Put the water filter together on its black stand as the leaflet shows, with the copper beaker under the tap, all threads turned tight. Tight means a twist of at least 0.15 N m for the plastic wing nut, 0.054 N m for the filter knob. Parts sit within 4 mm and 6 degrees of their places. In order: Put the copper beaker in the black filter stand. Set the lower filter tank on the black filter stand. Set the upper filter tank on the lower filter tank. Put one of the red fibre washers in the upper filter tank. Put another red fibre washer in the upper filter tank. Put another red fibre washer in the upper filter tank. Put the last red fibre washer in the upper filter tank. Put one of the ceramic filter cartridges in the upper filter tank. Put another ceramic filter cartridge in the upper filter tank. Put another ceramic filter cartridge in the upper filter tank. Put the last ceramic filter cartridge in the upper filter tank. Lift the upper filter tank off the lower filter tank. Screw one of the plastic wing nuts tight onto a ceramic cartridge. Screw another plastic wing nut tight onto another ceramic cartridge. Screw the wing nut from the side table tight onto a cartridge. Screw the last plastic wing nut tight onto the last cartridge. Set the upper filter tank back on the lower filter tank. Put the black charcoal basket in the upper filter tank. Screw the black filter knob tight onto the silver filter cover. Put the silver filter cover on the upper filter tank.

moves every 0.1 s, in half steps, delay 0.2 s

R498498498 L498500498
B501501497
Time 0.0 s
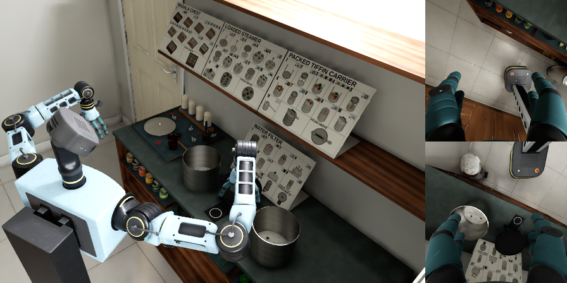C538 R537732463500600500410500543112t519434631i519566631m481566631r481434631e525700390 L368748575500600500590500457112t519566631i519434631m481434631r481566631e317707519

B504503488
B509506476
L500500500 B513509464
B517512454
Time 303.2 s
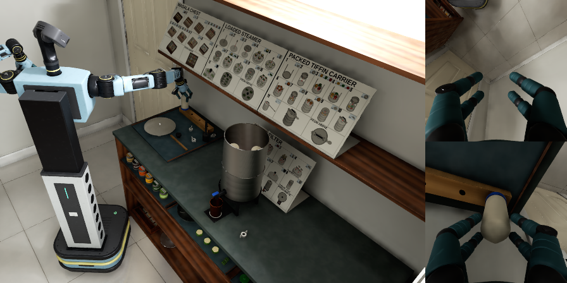C538 R466796741518595526417500556045t519470631i519531631m481530631r481470631e436720656 L242746700500596529400500500043t519529631i519470631m481471630r481529631e192712628

Rt500500499i500497500m500494500r500506500
Ri500499500m500499500r500503500
Rt500508498i500489497m500490497r500509497
Rt500514496i500482494m500484494r500516494
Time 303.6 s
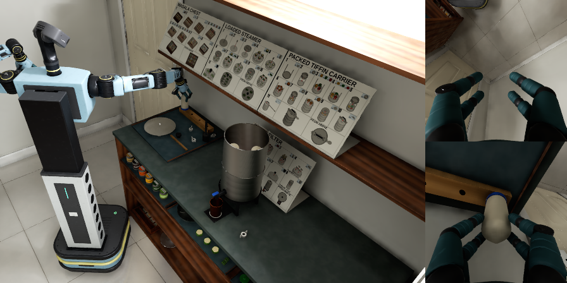C538 R466796741518595526417500556038t519473631i519527632m481525632r481476632e436720656 L242746700500596529400500500043t519529631i519470631m481471630r481529631e192712628

Rt500514497i500480494m500483494r500518494
hold
Ri500481494
hold
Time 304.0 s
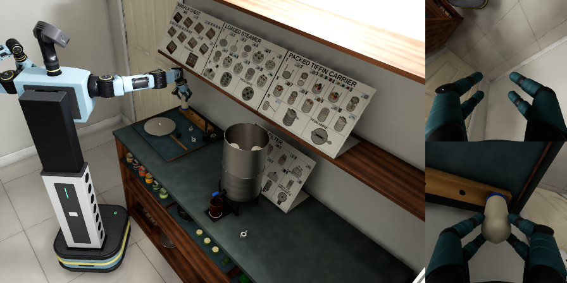C538 R466796741518595526417500556035t519475631i519526631m481523631r481478631e436720657 L242746700500596529400500500043t519529631i519470631m481471630r481529631e192712628

hold
R500492498
R500484496
R500470498
R498458496e506478490
R498454498t499513496i500479493m500483494r500517494
R496456494t499515496i500477492m500481493r500519493
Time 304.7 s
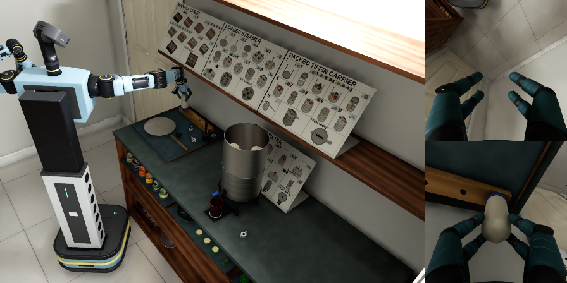C538 R466795741518595526417500556035t519475631i519526631m481523631r481478631e437719656 L242746700500596529400500500043t519529631i519470631m481471630r481529631e192712628

R484466488t499516495i500475491m500478492r500521492
R471476475t500517495i500473490m500477491r500522491
R449482461
R429482448502498500500
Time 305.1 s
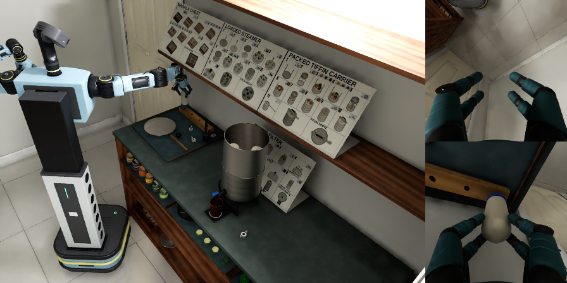C538 R466788741518595526417500556034t519475631i519526631m481522630r481478631e438716654 L242746700500596529400500500043t519529631i519470631m481471630r481529631e192712628

R408476435500494502500
R392466433500488502500
R384448435500482502500
R386432443500476500500
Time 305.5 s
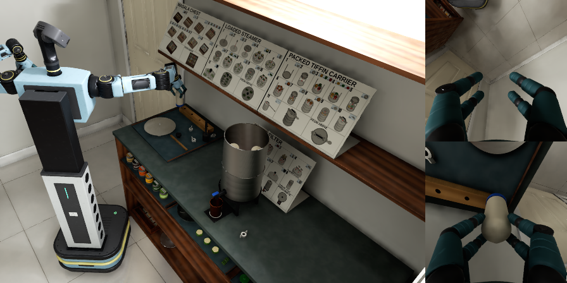C538 R456785733519594527417500556034t519476631i519526631m481522630r481479630e443714644 L242746700500596529400500500043t519529631i519470631m481471630r481529631e192712628

R393412451500474500500
R405398457498472502500
R415384464498472502500
R421378468498472502500
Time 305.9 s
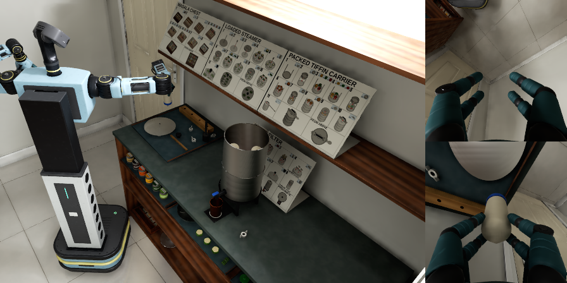C538 R437775724515594530411500545034t519476631i519526631m481522630r481479630e446714633 L242746700500596529400500500043t519529631i519470631m481471630r481529631e192712628

R425374470498472500500
R427372468498472500500
R427372468498472500500
R431370468500472502500
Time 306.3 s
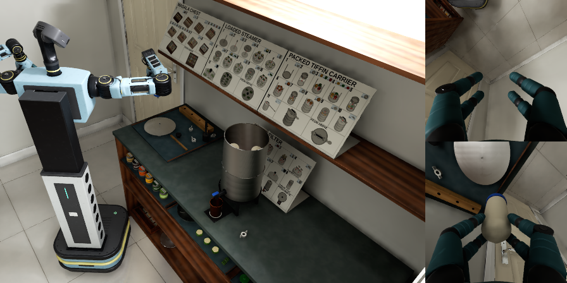C538 R423755718510594531405500531034t519476631i519526631m481522630r481479630e446712630 L242746700500596529400500500043t519529631i519470631m481471630r481529631e192712628

R439372470500474502500
R449374473500474502500e489462530
R459370473498474500500e487454532
R467362473498472500500
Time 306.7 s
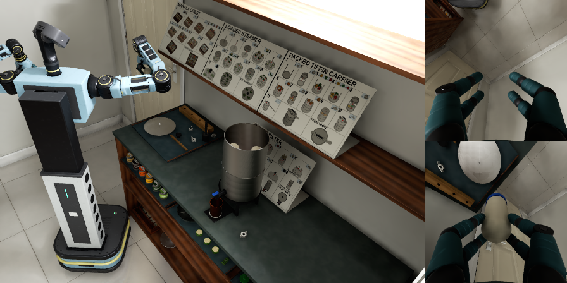C538 R412734713505594533401500516034t519476631i519526631m481522630r481479630e445709633 L242746700500596529400500500043t519529631i519470631m481471630r481529631e192712628

R473356471500472500500
R475356471500472500500
R479364471500474500500
R481378475500478500500e473440527
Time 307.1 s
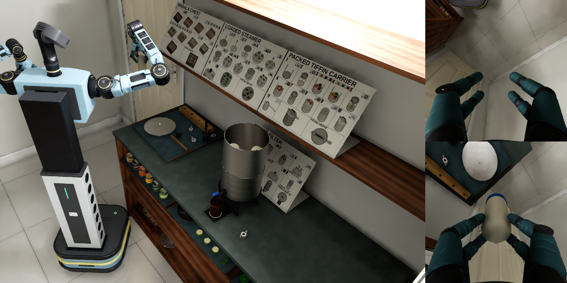C538 R405712709501595532400500500034t519476631i519526631m481522630r481479630e443701638 L242746700500596529400500500043t519529631i519470631m481471630r481529631e192712628

R485406480500482500500e478446513
R488434486500488500500e482454501
R494464490
hold
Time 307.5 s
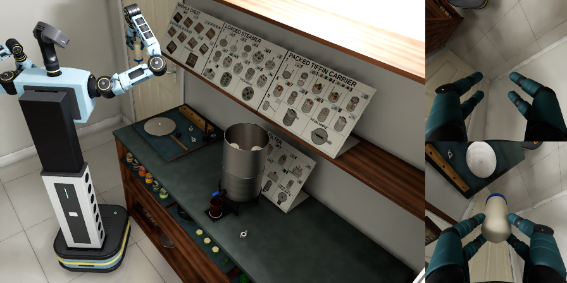C538 R402691705496595532401500487034t519476631i519526631m481522630r481479630e439691643 L242746700500596529400500500043t519529631i519470631m481471630r481529631e192712628

Rt499516495i501473489m501478492r501521492
R500498498
hold
hold
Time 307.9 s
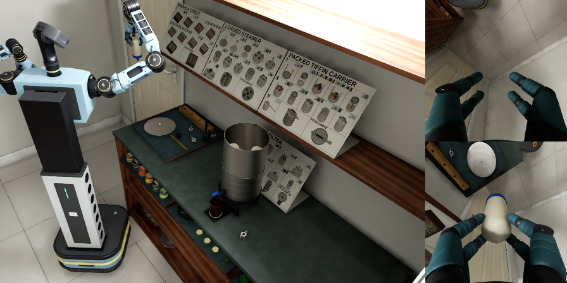C538 R402687704495595532401500484034t519476631i519526631m481522630r481479630e438688643 L242746700500596529400500500043t519529631i519470631m481471630r481529631e192712628

hold
hold
hold
R500500496
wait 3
R498496496 B499500499
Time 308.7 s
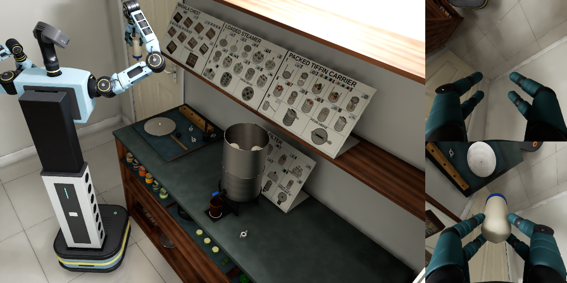C538 R402687704495595532401500484034t519476631i519526631m481522630r481479630e438688643 L242746700500596529400500500043t519529631i519470631m481471630r481529631e192712628

B494496492
B484489478
B473482461
B462476446
R515498482 B454472435
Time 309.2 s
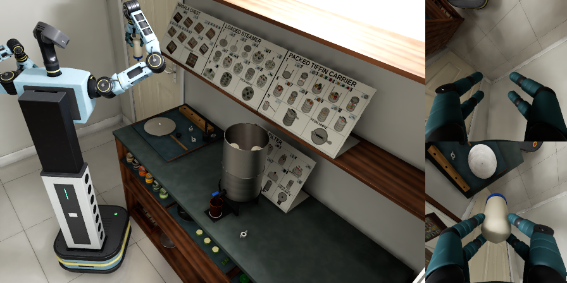C538 R404687701497595532401501487034t519476631i519526631m481522630r481479630e440688637 L245747700501596529400501503043t519529631i519470631m481471630r481529631e194712629

B448469428
B447468426
B449469428
B454472435
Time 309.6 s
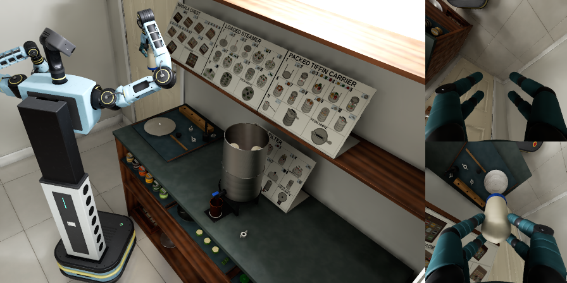C538 R432687664502595532400500505034t519476631i519526631m481522630r481479630e455688596 L275746692506596529402500520043t519529631i519470631m481471630r481529631e210712632

Ri501473490m501478492r501521492 B461477445
Ri501473490m501478492r501521492 B470482458
Ri501473489m501478492r501521492 B482489474
R494498506i501473489m501478492r501521492 B493494488
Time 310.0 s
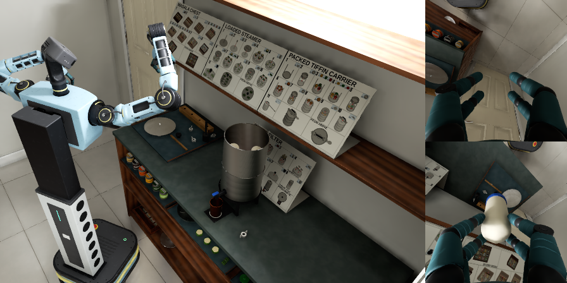C538 R452687621508595532403500523034t519476631i519526631m481522630r481479630e462688552 L303746678511596527408500538043t519529631i519470631m481471630r481529631e229712632

Ri501473489m501478492r501521492 B501491489
Ri501473489m501478492r501521492 B505480478
Ri501473489m501478492r501521492 B507467463
Ri501473489m501478492r501521492 B509455450
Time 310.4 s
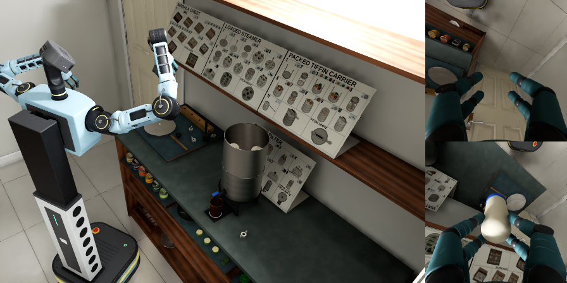C538 R456687609510594531404501529034t519476631i519526631m481522630r481479630e463688539 L310746674513595527410500543043t519529631i519470631m481471630r481529631e235712632

Ri501473489m501478492r501521492 B509446439
Ri501473489m501478492r501521492 B509440433
Ri501473489m501478492r501521492 B509439430
Ri501473489m501478492r501521492 B510440432
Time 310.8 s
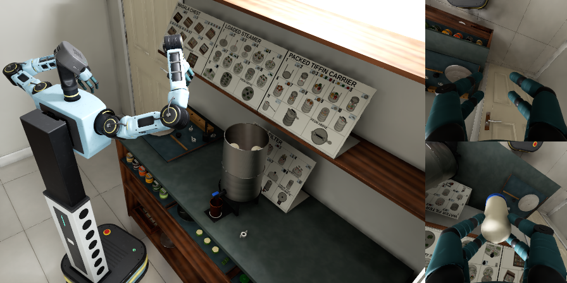C538 R480687589514595529409500541034t519476631i519526631m481522630r481479630e476689517 L344746673516596524417500555043t519529631i519470631m481471630r481529631e263712641

Ri501473489m501478492r501521492 B509444436
Ri501473489m501478492r501521492 B508451444
Ri501473489m501478492r502521492 B507461455
Ri501473489m502478492r502521492 B505473468
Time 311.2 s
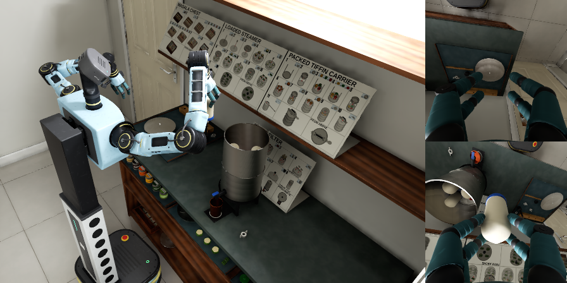C538 R507687553519595526418500558034t519476631i519526631m481522630r481479630e490688484 L390746661521596521429500570043t519529631i519470631m481471630r481529631e304712646

Ri502473489m502478492r502521492 B503485483
Ri502473489m502478492r502521492
Ri502473489m502478492r502521492
Ri502473489m502478492r502521492
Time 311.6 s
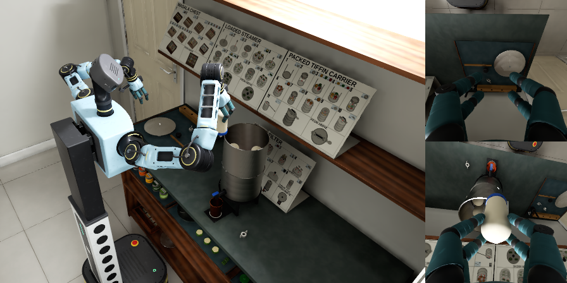C538 R519688531521595525425500566034t519475631i519526631m481522630r481479630e494688465 L413746651522596519436499577043t519529631i519470631m481471630r481529631e325712645

Ri502473489m502478492r502521492
Ri502473489m502478492r502521492
Ri502473489m502478492r502521492
Ri502473489m502478492r502521492
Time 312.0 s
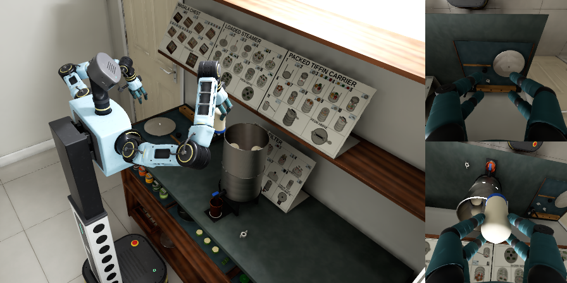C538 R517687534522595524425501566034t519476631i519526631m481522630r481479630e494688465 L411746653523596519436500577043t519529631i519470631m481471630r481529631e325712645

Ri502473489m502479492r502521492
Ri502473489m502479492r502521492
Ri502473489m502478492r502521492
Ri502473489m502478492r502521492
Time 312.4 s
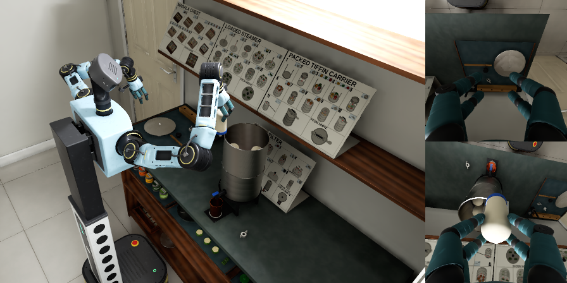C538 R518687532521595524425500566034t519476631i519526631m481522630r481479630e494688465 L412746652523596519436500577043t519529631i519470631m481471630r481529631e325712645

Ri502473489m502478492r502521492
R500498498t499516495i502473489m502479492r502521492
R510498506500498500500i502473489m502479492r502521492
R523498519500494500500i502473489m502479492r502521492
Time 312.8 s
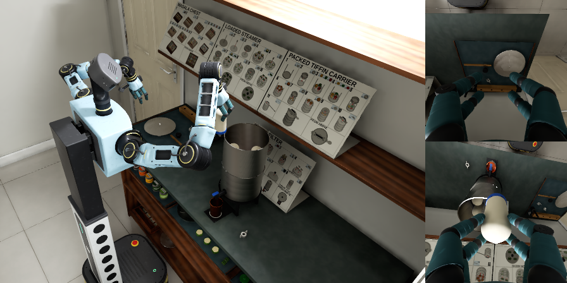C538 R518687533522595524425500566034t519476631i519526631m481522630r481479630e494688465 L412746652523596519436500577043t519529631i519470631m481471630r481529631e325712645

R549498537500488500500i502473489m502478492r502521492
R573498552500482500500i502473489m502478492r502521492
R594498569500476500500i502473489m502478492r502521492
R608500577502474498500i502473489m502479492r502521492
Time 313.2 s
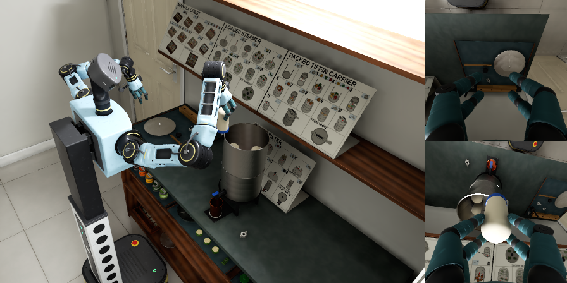C538 R522687535520595525423500563034t519475631i519526631m481522630r481479630e495687468 L412746652523596519436500577043t519529631i519470631m481471630r481529631e325712645

R610506579502474498500i502473489m502479492r502521492
R602516573502476496500i502473489m502479492r502521492
R580534558502480496500i502473489m502478492r502521492
R557554542502486496500i502473489m502478492r502521492
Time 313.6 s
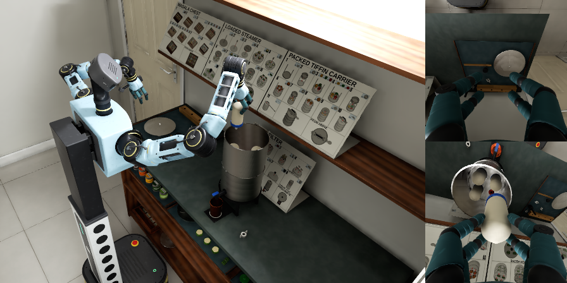C538 R539687548516595527414499552034t519475631i519526631m481522630r481479630e499683482 L412746652523596519436500577043t519529631i519470631m481471630r481529631e325712645

R531582521i502473489m502479492r502521492
R514602508500496498500i502473489m502479492r502521492e515544468
R504610498i502473489m502479492r502521492e513546454
R498602496i502473489m502478492r502521492
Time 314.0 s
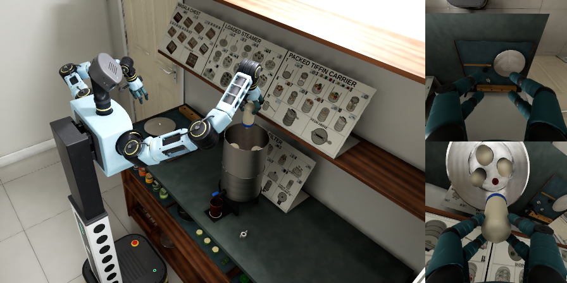C538 R550696557514595529410500543034t519475631i519526631m481522630r481479630e501685491 L412746653523596519436500577043t519529631i519470631m481471630r481529631e325712645

R496578498i502473489m502478492r502521492
R496552498i502473489m502479492r502521492
R496526500i502473489m502479492r502521492
R496510498i502473489m502479492r502521492
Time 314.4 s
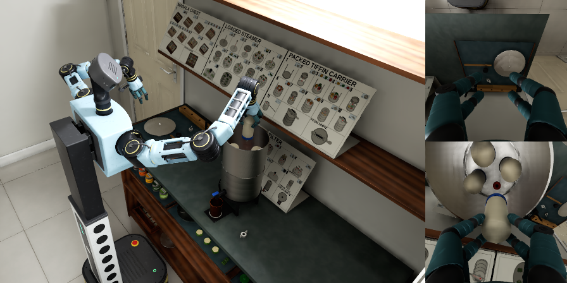C538 R551714557514595529409500542034t519475631i519526631m481522630r481479630e503693484 L412746652523596519436500577043t519529631i519470631m481471630r481529631e325712645

Ri502473489m502479492r502521492
Ri502473489m502479492r502521492
Ri502473489m502479492r502521492
Ri502473489m502479492r502521492
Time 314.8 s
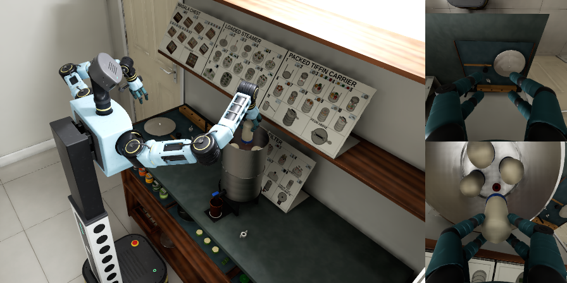C538 R551717557514595529409500543034t519475631i519526631m481522630r481479630e503694482 L412746652523596519436500577043t519529631i519470631m481471630r481529631e325712645

Ri502473489m502479492r502521492
Ri502473489m502479492r502521492
R498496498i502473489m502479492r502521492
Ri502473489m502479492r502521492
Ri502473489m502479492r502521492
R498496498i502473488m502479492r502521492
Ri502473488m502479492r502521492
Ri502473489m502479492r502521492
Ri502473489m502479492r502521492
R496508500i502473489m502479492r502521492
R496524500498500500500i502473489m502479492r502521492
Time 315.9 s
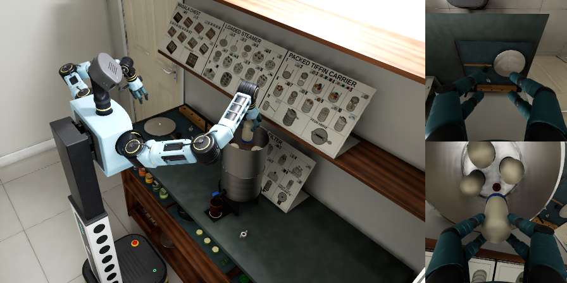C538 R551717557514595529409500542034t519475631i519525631m481522630r481479630e503694482 L412746652523596519436500577043t519529631i519470631m481471630r481529631e325712645

R496548500i502473489m502479492r502521492
R496568502496500502500i502473489m502479492r502521492
R496574500496500502500i502473489m502479492r502521492
R496568500i502473489m502479492r502521492
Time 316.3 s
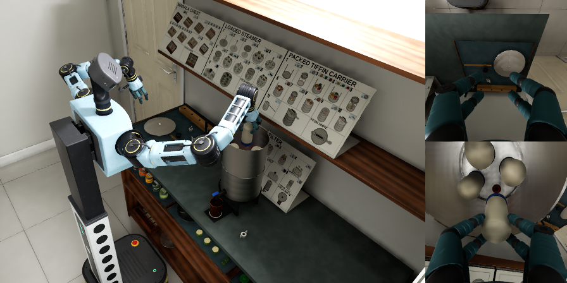C538 R551722557514595528409501542034t519475631i519525631m481522630r481479630e503695482 L412746652523596519436500577043t519529631i519470631m481471630r481529631e325712645

R496552498i502473489m502479492r502521492
R496536498i502473489m502479492r502521492
R496520498i502473489m502479492r502521492
Ri502473489m502479492r502521492
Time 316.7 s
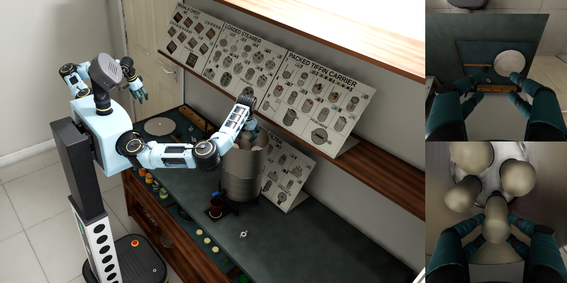C538 R551734558513596527409501542034t519475631i519525631m481522630r481479630e504700480 L412746652523596519436500577043t519529631i519470631m481471630r481529631e325712645

Ri502473489m502479492r502521492
Ri502473489m502479492r502521492
Ri502473489m502479492r502521492
Ri502473489m502479492r502521492
Ri502473489m502479492r502521492
R498502498i502473489m502479492r502521492
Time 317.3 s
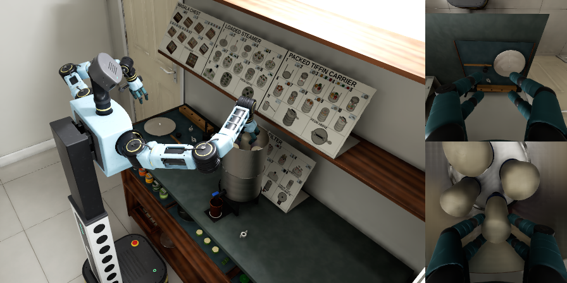C538 R551736558513595527409500542034t519475631i519525631m481522630r481479630e504701479 L412746652523596519436500577043t519529631i519470631m481471630r481529631e325712645

R498506498i502473489m502479492r502521492
R498510498i502473489m502479492r502521492
R498510498i502473489m502479492r502521492
R496510498i502473489m502479492r502521492
R496512496i502473489m502479492r502521492
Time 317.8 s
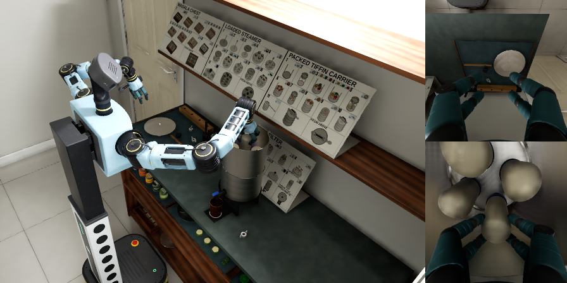C538 R551737558513595527409500542034t519475631i519525631m481522630r481479630e504701479 L412746652523596519436500577043t519529631i519470631m481471630r481529631e325712645

R498512496i502473489m502479492r502521492
R498512498i502473489m502479492r502521492
R498512498i502473489m502479492r502521492
R498512498i502473489m502479492r502521492
